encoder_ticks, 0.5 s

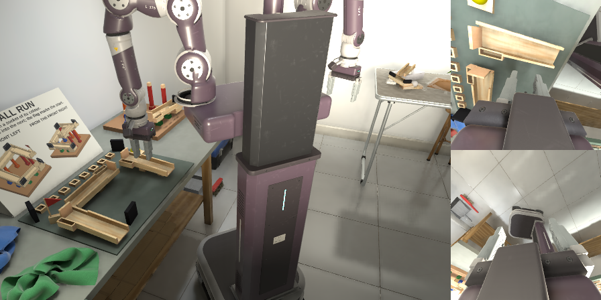R joints 83 11 22 132 -1 15 -14, 88 -434 221, 0 0 -100, -93 -36 0, 94. L joints 69 6 64 115 -10 -4 -98, 133 367 110, 1 0 -100, -63 -78 0, 36. Torso joints 722. Base. Camera -828 463 690, 79 -33 -52, -39 -92 0
2997,2168,2297,3554,2041,2221,1893,94,2829,2112,2773,3353,1935,2000,935,36,722,0,0,2048

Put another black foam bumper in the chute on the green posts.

2997,2168,2298,3554,2040,2220,1893,94,3196,2185,2753,3249,1763,2050,765,36,722,0,0,2048
